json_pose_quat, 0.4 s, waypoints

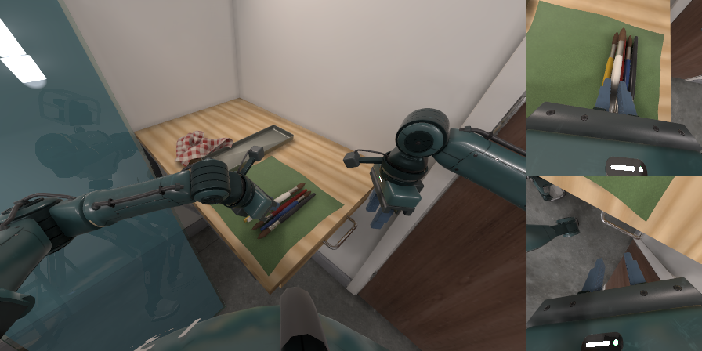R 427 -196 876, 0 -1 -100, 100 -2 0, 36. L 447 38 857, 48 -46 -75, -68 -73 1, 14. Base. Head 8 42. Camera 112 12 1249, 74 10 -67, 14 -99 0
{"right": {"position": [0.427, -0.196, 0.876], "rotation": [0.002, 0.713, 0.701, -0.002], "gripper": 0.036}, "left": {"position": [0.447, 0.038, 0.857], "rotation": [0.133, 0.870, -0.342, 0.330], "gripper": 0.014}, "base": [0.000, 0.000, 0.000], "head": [0.139, 0.731]}

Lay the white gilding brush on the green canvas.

{"left": {"position": [0.447, 0.038, 0.851], "rotation": [0.133, 0.869, -0.344, 0.329], "gripper": 0.010}}
